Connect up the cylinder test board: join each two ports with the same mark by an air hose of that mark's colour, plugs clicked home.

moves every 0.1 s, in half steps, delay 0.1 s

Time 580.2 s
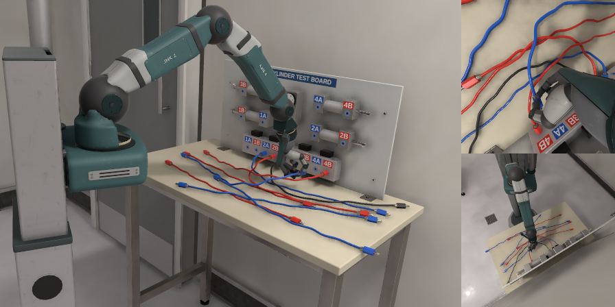C518 R568620582575565489446570546003t517533607i519558609m507545563e490505540

R539508557493482502500t502517487i504478483
R534504544t502519486i504477481m500500501
R522500526500496500500i505477481
Rt502515489i504480485m500501500
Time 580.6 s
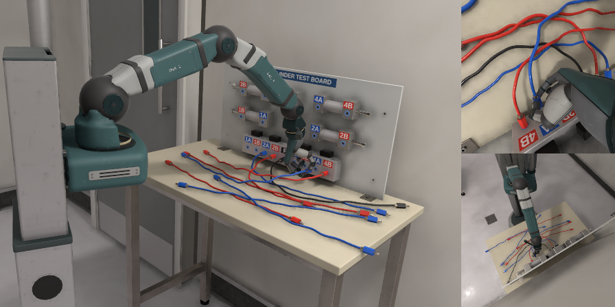C518 R575622594575566494440571537003t517533607i519558609m507545562e494517546

Rt501511491i503483488m500501498
R500500500t501507494i503486491
Rt500506494i503487492m500500499
Rm500500501
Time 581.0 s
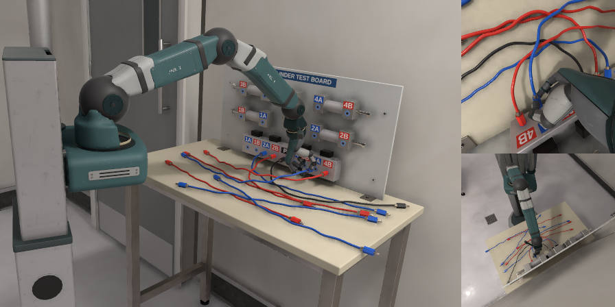C518 R576622594575566494440571536004t518533607i518558609m507546561e494519546

hold
hold
hold
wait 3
R505502503500500498500
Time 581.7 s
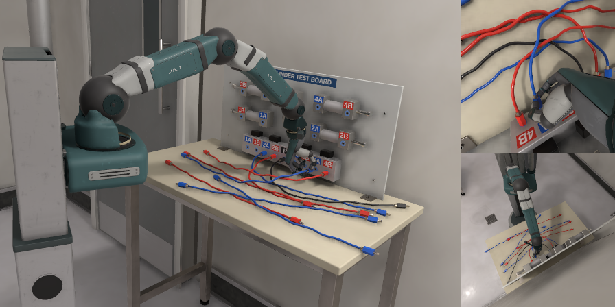C518 R576622594575566494440571536004t518532607i518557609m507546562e495519546

R510504509503500497500
R510506511
R506506508
R504504507
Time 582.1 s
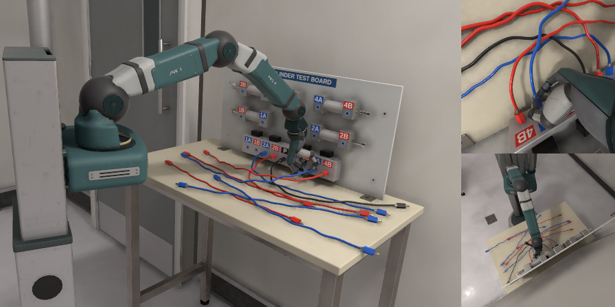C518 R578623596576565495441572537004t518532607i518557609m507546562e495520547

R506502508
R506500508500498500500
R510498509t498509493i503485490m500499501
R512498509t498512492i504483489
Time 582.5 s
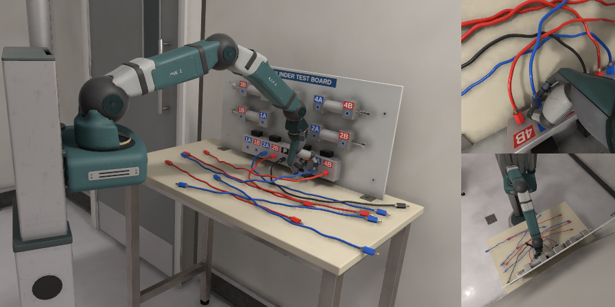C518 R578623597576565495441572536004t520532607i519557609m507546562e495522547

R512498509t498514490i504481486
Rt498516489i504479485
Rt498518487i505477482
Rt499519486
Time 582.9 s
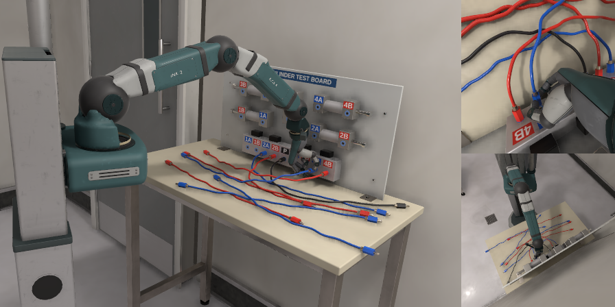C518 R579623598576565495441572536004t519532607i519557609m507545563e496524547

hold
R501500502
R495500495
R487500486
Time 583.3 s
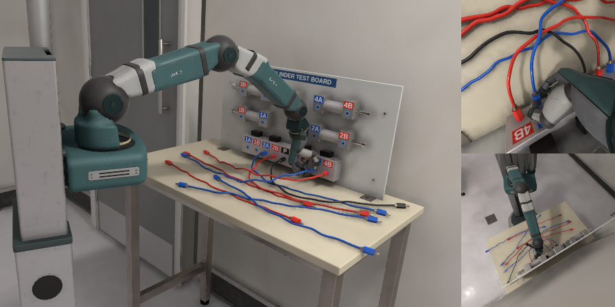C518 R579623598576565496441572537003t519533607i519558609m507545563e496523547

R484496482t499517487
R487490484t498513490i504480485m500501499
R492492492t497509492i503483488m500501498
Rt496505494i502487491
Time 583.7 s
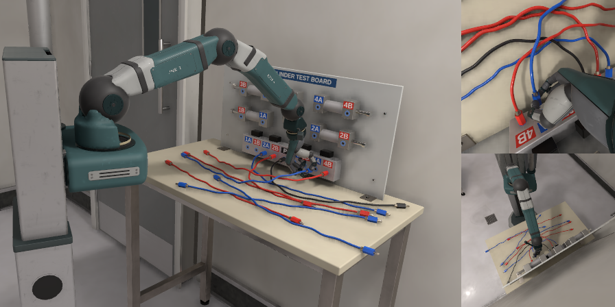C518 R576622595576565496441572537003t519533607i519558609m507545562e495519546

hold
Rm500499501
hold
Rt501504497i498488492
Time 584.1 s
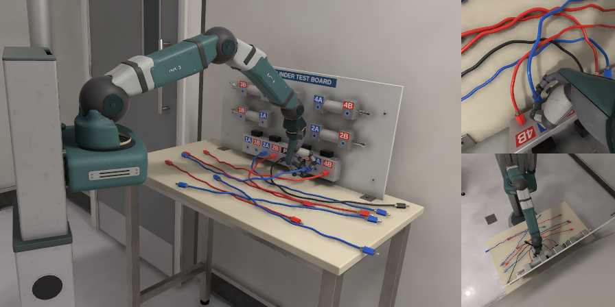C518 R576622595576565495441572537002t515534605i523557609m507545561e494518546

hold
hold
hold
hold
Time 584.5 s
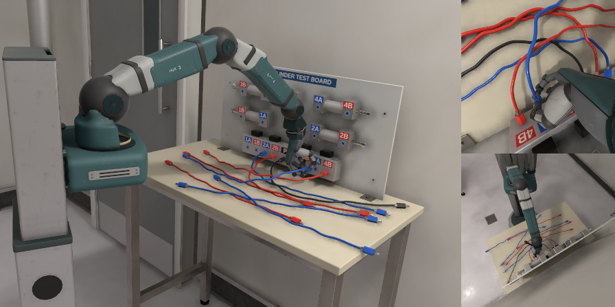C518 R576622594576565495441572537002t515534606i523557609m507545562e494518546

Rt503504497
hold
hold
hold
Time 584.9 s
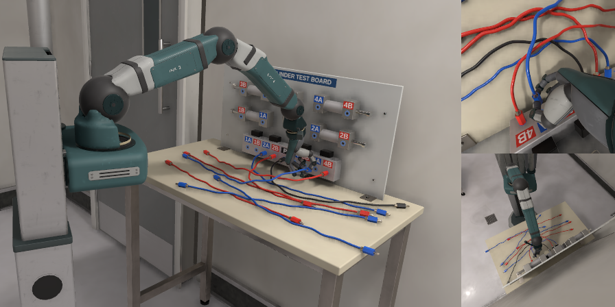C518 R576622594576565495441572537002t516534606i523557609m507545562e494518546

hold
hold
hold
Rt502504496i498487491
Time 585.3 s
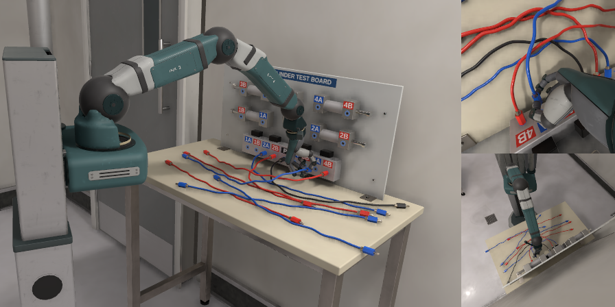C518 R576622594576565495441572537002t516534606i523557609m507545562e494518546

hold
R502500500502502499500
R507504506509504490500
R510506509512504485500
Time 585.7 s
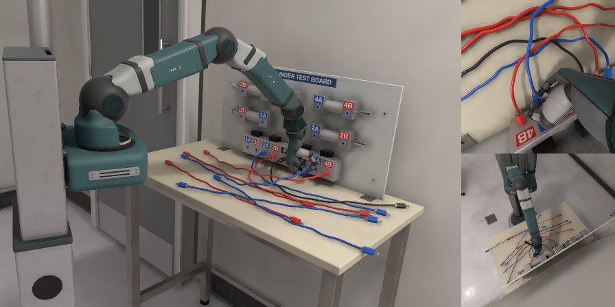C518 R576622595577564495442572538003t519533607i518558609m507545562e494518546

R510506509509502490500
R508504508
R506506508
R505506505
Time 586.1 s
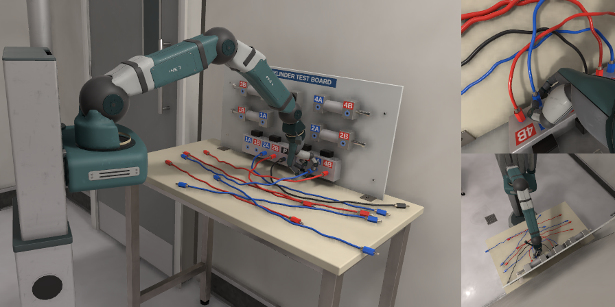C518 R579623597580559498447573543004t519532607i518557608m507545562e494518546

R505504505
R505502505
R505500505
R505498505
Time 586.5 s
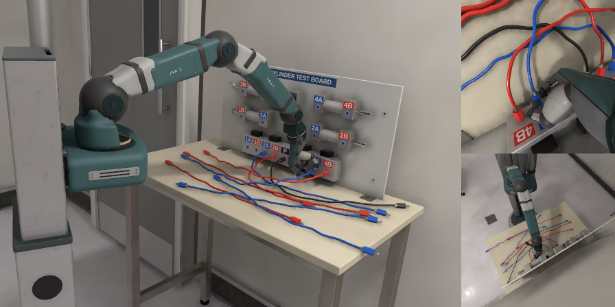C518 R580624598580559498447573543004t520532607i518557608m507545562e495520547

Rt498508494i503486491
Rt498511493i503484489
Rt498513491i504482487
Rt498516490i504480485
